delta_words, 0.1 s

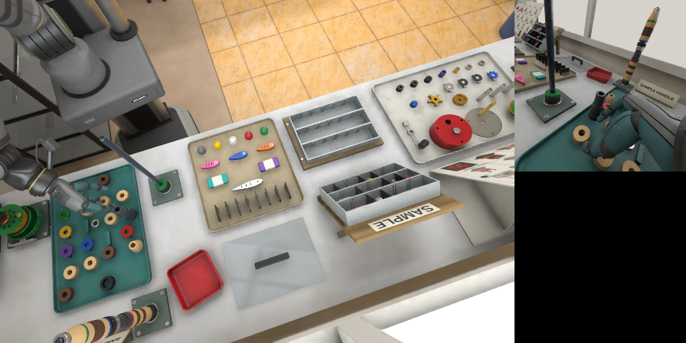R -406 615 173, 43 87 26, 53 -1 -85, 24, tips 12 14 105, 12 65 106, 6 37 62. Base. Camera 1419, -5 93 35, 100 6 0

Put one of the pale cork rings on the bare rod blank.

R right 3 down 3 away 2 open 1t500500500i500500500m500500500
